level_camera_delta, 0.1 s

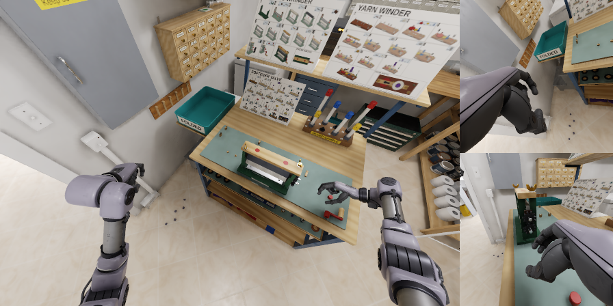R 463 742 253, -60 78 -19, -46 -13 88, 36, tips 15 22 124, 23 73 125, 5 72 125, -11 40 66, -27 38 60. L -357 562 256, -3 100 4, 14 4 -99, 17, tips 16 -24 108, 23 -69 110, 5 -44 74, -11 -40 66, -27 -38 60. Base. Head 0 55. Camera 852, 0 82 57, 100 0 0

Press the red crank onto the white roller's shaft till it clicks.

R513505491507486488499t500500500i500500500m500499500r500500500l500500500 L500500500500500500501t500500500i500499500m500500500r500500499l500500500
